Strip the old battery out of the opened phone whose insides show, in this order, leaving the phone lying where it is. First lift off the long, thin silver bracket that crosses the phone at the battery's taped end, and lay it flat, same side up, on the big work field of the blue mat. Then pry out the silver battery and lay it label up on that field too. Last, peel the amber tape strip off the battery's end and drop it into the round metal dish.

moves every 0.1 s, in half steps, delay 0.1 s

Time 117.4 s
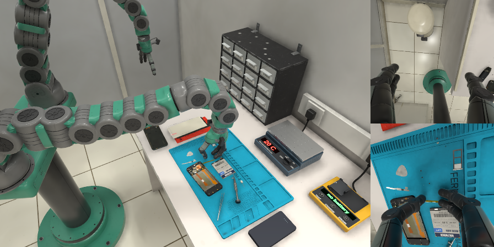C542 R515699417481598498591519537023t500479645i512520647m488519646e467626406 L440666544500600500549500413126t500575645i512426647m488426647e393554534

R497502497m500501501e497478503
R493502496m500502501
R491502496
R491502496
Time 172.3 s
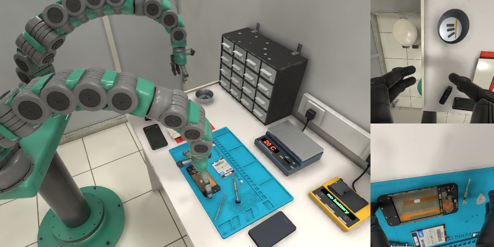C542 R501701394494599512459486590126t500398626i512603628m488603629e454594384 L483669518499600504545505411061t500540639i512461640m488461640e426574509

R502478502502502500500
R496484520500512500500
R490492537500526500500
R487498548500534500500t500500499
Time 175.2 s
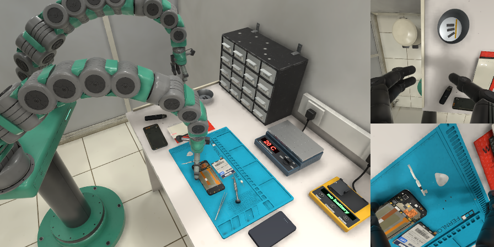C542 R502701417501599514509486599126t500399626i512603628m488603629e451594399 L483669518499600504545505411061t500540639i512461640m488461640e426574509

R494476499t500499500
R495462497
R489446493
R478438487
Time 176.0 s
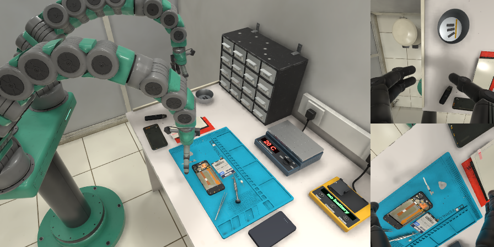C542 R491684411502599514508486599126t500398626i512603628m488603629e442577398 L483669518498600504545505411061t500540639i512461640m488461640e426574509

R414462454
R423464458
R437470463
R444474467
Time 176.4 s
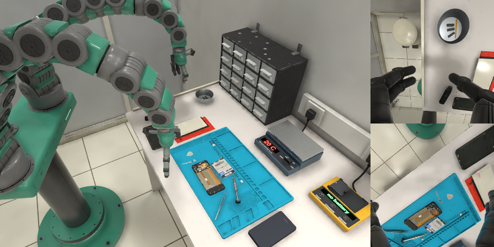C542 R475675402503599514508485599126t500398626i512603628m488603629e428564393 L483669518498600504545505411061t500540639i512461640m488461640e426574508

R455478473
R464482479
R480492489
R493498496
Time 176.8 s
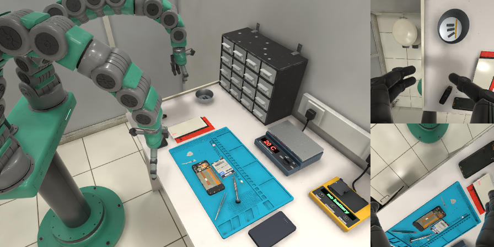C542 R466671397502599514508486599126t500398626i512603628m488603629e420558389 L483669518499600504545505411061t500540639i512461640m488461640e426574509

hold
hold
hold
hold
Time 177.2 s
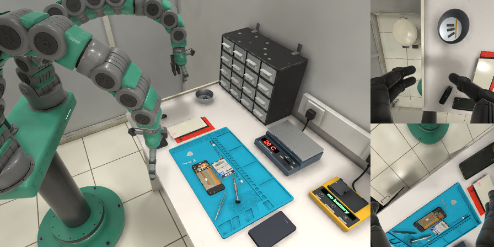C542 R466671397501599514508486599126t500398626i512603628m488603629e420558389 L483669518499600504545505411061t500540639i512461640m488461640e426574509

hold
hold
hold
hold
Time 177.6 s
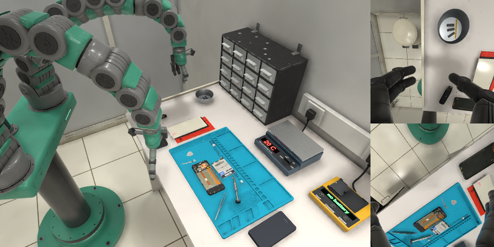C542 R466671397501599514508486599126t500398626i512603628m488603629e420558389 L483669518499600504545505411061t500540639i512461640m488461640e426574509

done
